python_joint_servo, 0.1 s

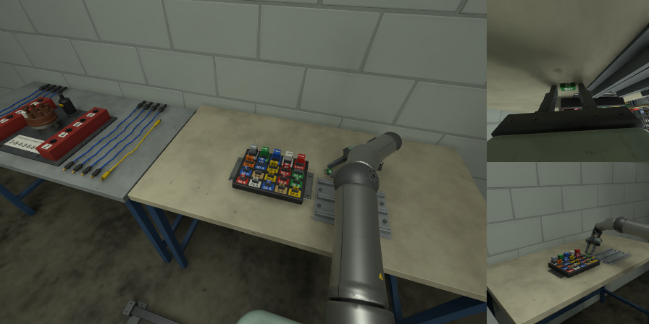R joints -6 81 -54 46 -92 -102 46, 706 -3 12, -12 67 -74, -98 -18 0, 41. Torso joints 519. Base. Camera 10 173 689, 67 20 -71, 28 -96 0
arm.servo_j([-0.100, 1.409, -0.950, 0.802, -1.603, -1.785, 0.803])
arm.gripper.move(0.041)
torso.move(0.519)
base.move(0.000, 0.000, 0.000)

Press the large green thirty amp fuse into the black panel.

arm.servo_j([-0.072, 1.424, -0.927, 0.768, -1.586, -1.806, 0.814])
